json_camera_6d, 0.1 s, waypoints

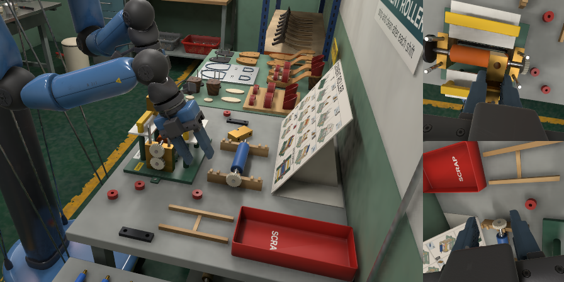R -30 32 790, 42 82 39, -87 26 41, 46. L -139 -119 946, 17 85 50, -24 52 -82, 22. Base. Camera 1467, 3 -84 -54
{"right": {"position": [-0.030, 0.032, 0.790], "rotation": [-0.238, 0.517, -0.822, -0.874, 0.256, 0.414], "gripper": 0.046}, "left": {"position": [-0.139, -0.119, 0.946], "rotation": [0.955, -0.019, -0.294, -0.241, 0.523, -0.817], "gripper": 0.022}, "base": [0.000, 0.000, 0.000]}

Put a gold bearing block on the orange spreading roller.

{"right": {"position": [-0.008, 0.066, 0.757], "rotation": [-0.238, 0.516, -0.823, -0.818, 0.351, 0.456], "gripper": 0.046}, "left": {"position": [-0.144, -0.086, 0.901], "rotation": [0.955, -0.021, -0.295, -0.243, 0.517, -0.821], "gripper": 0.009}, "base": [0.000, 0.000, 0.000]}
